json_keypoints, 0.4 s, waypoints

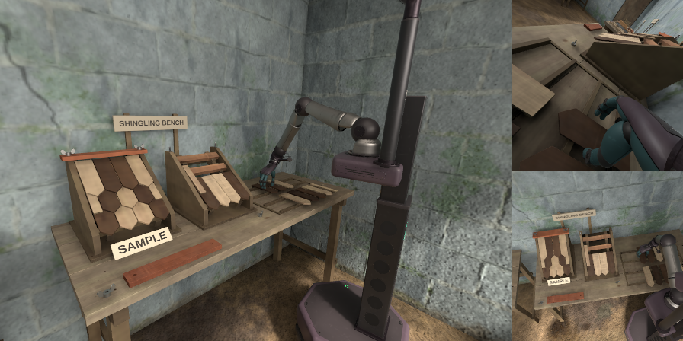R 588 -71 805, 0 1 -100, 18 98 1, 63, tips 15 8 124, 23 86 125, 7 86 125, -10 40 66, -21 39 60. Base. Camera -170 1168 1264, 55 -80 -25, -82 -57 4
{"arm": {"points": [588.2, -71.7, 924.8, 580.9, -111.8, 804.5, 595.7, -30.3, 805.0], "thumb": [15.1, 8.0, 124.1], "index": [23.3, 86.0, 125.1], "middle": [6.7, 85.8, 125.3], "ring": [-9.8, 40.1, 65.9], "little": [-21.2, 38.7, 59.7]}, "base": [0.0, 0.0, 0.000]}

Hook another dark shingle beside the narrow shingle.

{"arm": {"points": [588.9, -71.1, 907.8, 581.6, -111.2, 787.6, 596.4, -29.7, 788.0], "thumb": [15.3, 8.3, 124.0], "index": [23.3, 85.9, 125.1], "middle": [6.6, 86.0, 125.3], "ring": [-9.8, 40.2, 65.9], "little": [-20.9, 38.6, 59.7]}}
